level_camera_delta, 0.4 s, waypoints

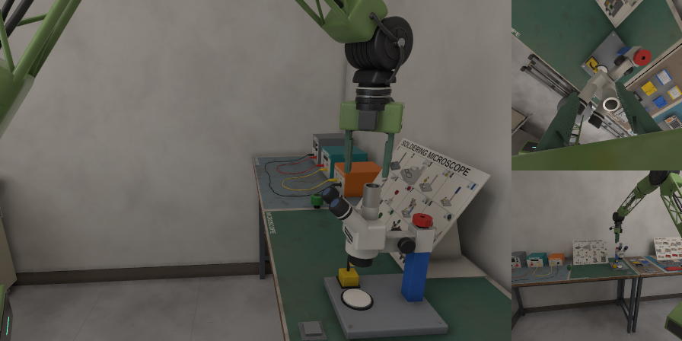R 221 203 645, 0 100 1, 89 1 -45, 62. Base. Camera 498, 0 29 96, 100 2 0

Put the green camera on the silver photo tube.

R500551638500501500500
